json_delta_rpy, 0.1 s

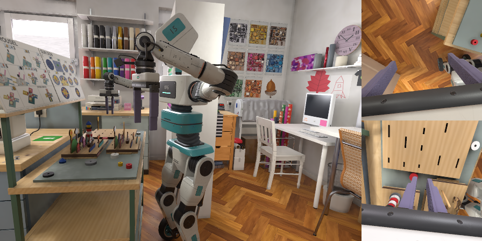R 375 -446 209, 0 1 -100, -91 40 0, 24. L 456 420 289, 0 0 -100, 0 -100 0, 128. Base. Camera 712 1050 416, -53 -83 -17, -85 53 4

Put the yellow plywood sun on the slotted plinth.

{"right": {"position": {"x": 3.5, "y": -23.0, "z": -0.8}}}
